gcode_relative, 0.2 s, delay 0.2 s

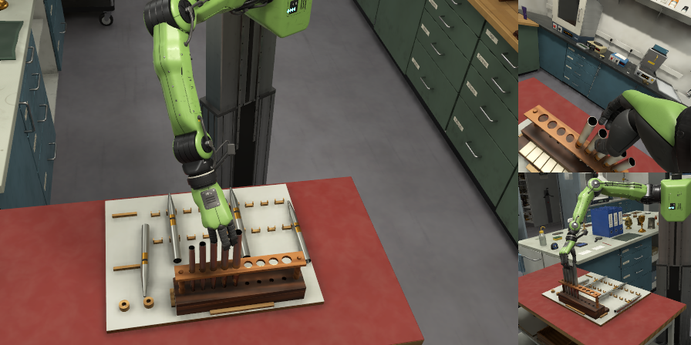R 520 -537 1159, 6 16 -99, 94 -35 0, 26, tips 15 26 124, 24 67 126, 6 67 125, -10 40 66. Base. Camera 1192 -1070 2167, -54 49 -68, 63 77 6

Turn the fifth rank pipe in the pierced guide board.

G91 G1 X-4.8 Y-9.4 Z3.7 A3.3 B-1.8 C-3.6 S25.6
